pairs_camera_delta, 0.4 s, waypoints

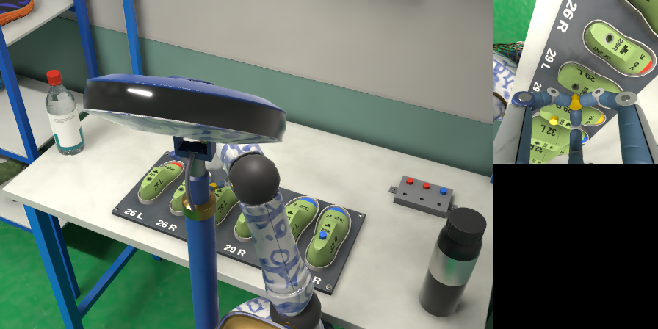R -88 61 1511, 0 77 64, 43 -58 69, 14, tips 0 -15 132, 13 8 132, -13 8 132. Base. Camera 1156, 1 -76 -65

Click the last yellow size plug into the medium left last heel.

position x=-2 y=+11 z=+9 rotation rx=+0.7 ry=-0.6 rz=+0.2 grip=-14 thumb thumb_x=+0 thumb_y=+5 thumb_z=-3 index index_x=-8 index_y=-3 index_z=-5 middle middle_x=+8 middle_y=-4 middle_z=-5 | base forward=+0 left=+0 turn_left=+0.0
